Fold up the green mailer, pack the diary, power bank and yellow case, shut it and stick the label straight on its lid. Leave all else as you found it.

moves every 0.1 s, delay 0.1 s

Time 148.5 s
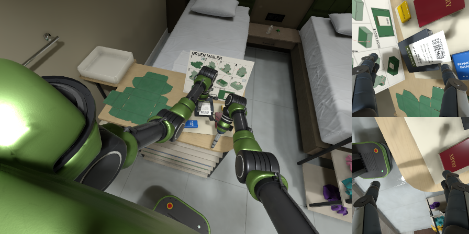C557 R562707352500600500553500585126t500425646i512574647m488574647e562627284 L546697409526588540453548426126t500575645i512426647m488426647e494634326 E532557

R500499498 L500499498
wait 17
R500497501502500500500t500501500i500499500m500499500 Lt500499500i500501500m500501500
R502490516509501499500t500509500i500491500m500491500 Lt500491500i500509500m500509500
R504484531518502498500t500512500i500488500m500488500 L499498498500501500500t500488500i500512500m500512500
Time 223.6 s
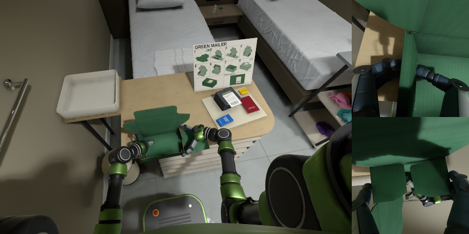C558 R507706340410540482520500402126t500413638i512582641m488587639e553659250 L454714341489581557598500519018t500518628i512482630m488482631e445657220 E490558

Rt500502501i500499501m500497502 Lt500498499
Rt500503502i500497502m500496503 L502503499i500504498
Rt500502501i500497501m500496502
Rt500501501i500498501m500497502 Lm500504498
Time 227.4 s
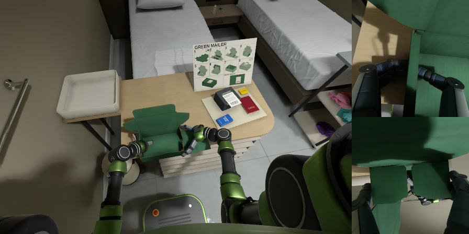C558 R507706340410540482519499402126t500413638i512582641m488585640e552659251 L453716341490584554598500519006t500513628i512490629m488489630e445658223 E490558

Lt500498500
Rt500501500 L501511498t500499500
R500500500t500501500 L500509498504500501500t500499500i500501500m500501500
R500500499t500498499i500502499m500502499 L500507498t500502500i500498500m500498500
R501500499t500497498i500503498m500503498 L500504499503500501500t500503500i500497500m500497500
R501499499t500495496i500505496m500505496 L500502499502500500500t500504500i500495500m500495500
R501499499t500492494i500510493m500509494 L500500500t500509500i500491500m500491500
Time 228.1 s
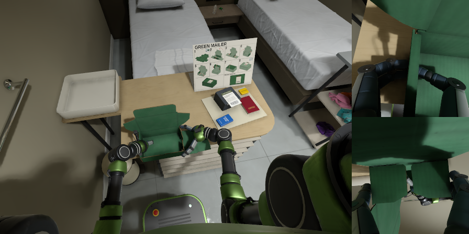C558 R507706340410540482520500402126t500411636i512585640m488588638e553659251 L453716341490584553598500519011t500516628i512487629m488487630e445658223 E490558

R506499501t500486490i500517489m500515490 L501489499501501500500t500516501i500483501m500483501
R515499504501499500500 L505472497499501500500i500484501m500484501
R527497506 L509454495496501499500t500510501
R537494507500498500500i500504497 L512443493494500499500
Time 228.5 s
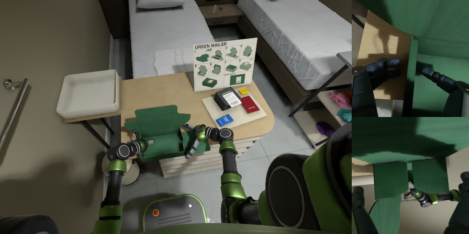C558 R511706341410540482520500402126t500397627i512601630m488601629e553659252 L455709340491585551598500518042t500530629i512471630m488471631e445658222 E490558

R547490506m500501499 L514447493493505500500
R556486504 L518461494492513502500
R550486503 L521477496491522504500
R533491501 L524488498490528505500
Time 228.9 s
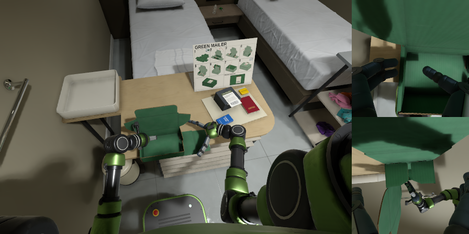C558 R528702343411540481521500402126t500397627i512602629m488601629e554659257 L460695338495589544600503506045t500532630i512469630m488469631e444658227 E490558

L525493499490531505500
L526495499490533505500
L526496499490533505500
L526496499490533506500
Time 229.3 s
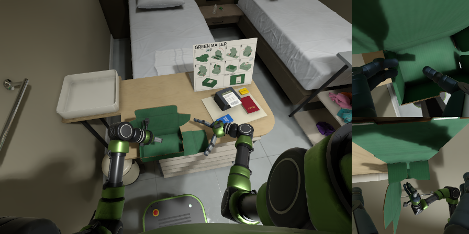C558 R532701343411540480521500402126t500397627i512602629m488601629e555659258 L469693338503594534595508469046t500532630i512469630m488469631e445659240 E490558

L522496499492527505500
L514497499494517503500
hold
hold
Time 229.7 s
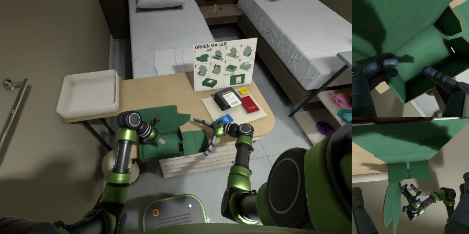C558 R531701343411540480522500402126t500397627i512602629m488601629e554659258 L475692337506596526584509447046t500532630i512469630m488469631e446658249 E490558

hold
hold
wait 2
R500499499
R499499498
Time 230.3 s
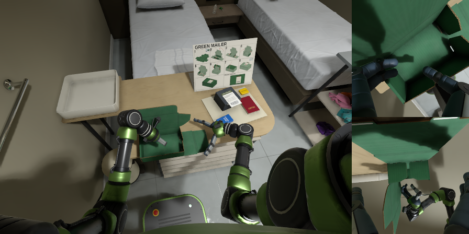C558 R532701343411540480522500402126t500397627i512602629m488601629e554659258 L475692337507596525584508447046t500532630i512469630m488469631e446658249 E490558

hold
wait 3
Rt500502501i500499500m500500501
Rt500508507i500493506m500493506
Rt500518513i500483512m500483512
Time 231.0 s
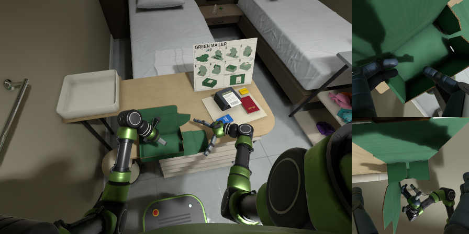C558 R531701342411540480522500402126t500399628i512599631m488601630e554659258 L475692337507596525584508447046t500532630i512469630m488469631e446658249 E490558

Rt500524516i500477515m500475515
Rt500521513i500478513m500478512
hold
hold
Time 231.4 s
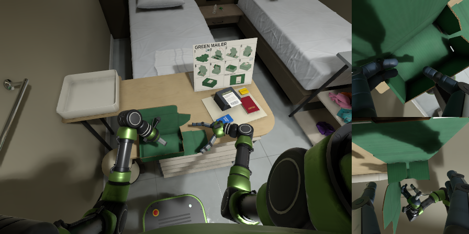C558 R531701342411540480522500402126t500423644i512577645m488576645e554659258 L475692337507596525584508447046t500532630i512469630m488469631e446658249 E490558

hold
Rm500499501
R503497497508497493500t500509500i500491500m500490501 L500512499501501500500
R508492492523490482500t500512500i500488500m500487500 L501533499501502500500
R512487488536484472500t500512500i500489500m500488500 L501548499500503500500
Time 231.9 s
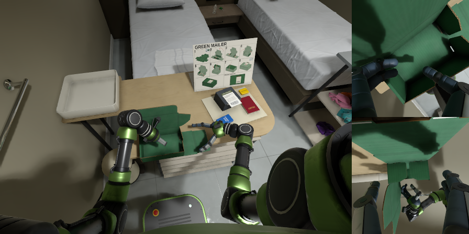C558 R532701342413545481523503403124t500429646i512569647m488569647e554659256 L475694337507596526584509447046t500532630i512469630m488469631e446658248 E490558

R514485485543480466500t500511499i500490499m500490499 L501548498
R513486485544478464500t500511500i500489500m500488500 L500541499
R512488485544476464500t500512500i500489500m500488500 L500536499
R511490488543474464500t500512500i500488500m500488500 L500530499
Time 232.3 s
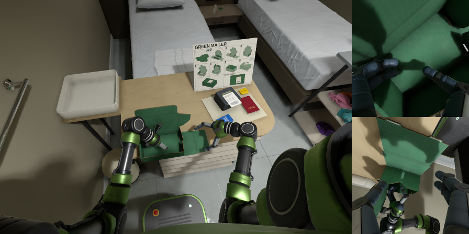C558 R537698338441580495551532420095t500443645i512556647m488555647e549658244 L475710337507597525583508445046t500532630i512469630m488469631e446658247 E490558

R510491492543473464500t500512498i500488498m500488496 L500523499
R507493502542472464500t500512493i500488494m500488491 L500517499
R503495514541470465500t500513487i500488488m500487486 L500514499
R500497526540469465500t500510489i500490490m500492492 L499514499
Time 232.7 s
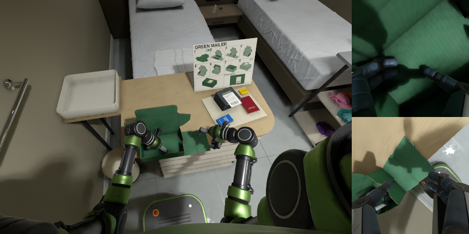C558 R541695338476594526585533460064t500458642i512541643m488539641e547656232 L476717338508596525583508444044t500531628i512469630m488469631e446658248 E490558

R498499534540467465500t500507499i500495499m500496500 Lt500502502
R497500537539466465500t500501496i500499496m500499496 Lt500503503
R496501537539465465500t500503499i500499499m500498499 Lt500504504
R496502531538464465500t500512494i500491496m500491496 Lt500504505
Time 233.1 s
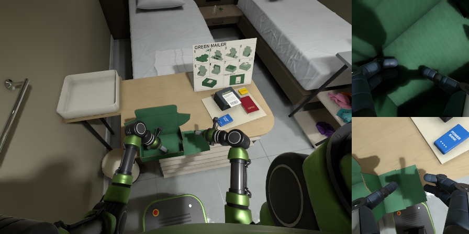C558 R541695350495579561600502505050t500466635i512533636m488532635e550655231 L476717338509596525583507444044t500530626i512469630m488469630e446658249 E490558

R497504523536463466500t500500496i500499496m500499497 Lt500505506
R498505514535461466500t500502499i500498499m500498499
R499506507534460466500t500495499i500502497m500503498 Lt500506506
R499506503528466472500t500498499 Lt500506506m500500501
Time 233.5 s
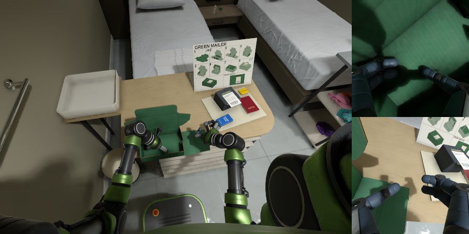C558 R540695358488550586581455537043t500470631i512530633m488529632e549655231 L476717338509596525583507444044t500530627i512469630m488469630e446658249 E490558

R498504500517479482500 Lt500507507
Rt500499499 Lm500500501
Lt500508507m500500501
Lm500500501
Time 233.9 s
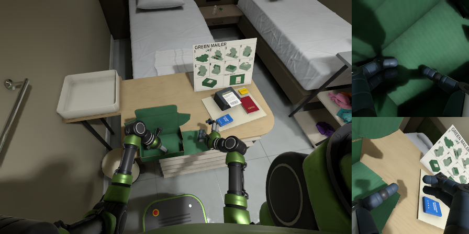C558 R540696358476535590560432543046t500468629i512531631m488531631e548655231 L476717338510596525583506444043t500530628i512469630m488469631e446658249 E490558

Lt500509507
hold
Lt500510506
R500500503 Lt500510506
R500501504 Lt500511506m500500499
hold
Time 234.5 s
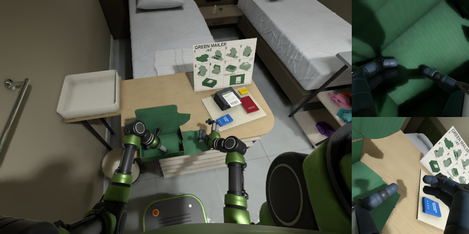C558 R540696358476536590560432543046t500468629i512531631m488531631e549655232 L476717339510596525583506444044t500531629i512469630m488469631e446658250 E490558

Lt500511506
Lt500511506
hold
Lt500512506
R500501500501498498500
R500503497510486489500
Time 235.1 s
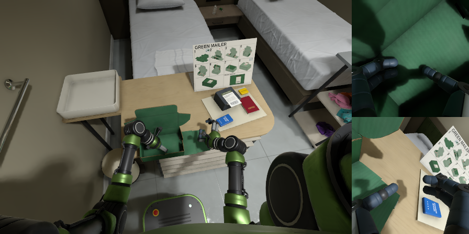C558 R540696358476536590560432543046t500468629i512531631m488531631e549655232 L476717339510596525583506444045t500531629i512469630m488469631e446658250 E490558

R501506492519473479500
R502509483526462471500 Lt500512506
R502510474527457468500
R501511467527454468500
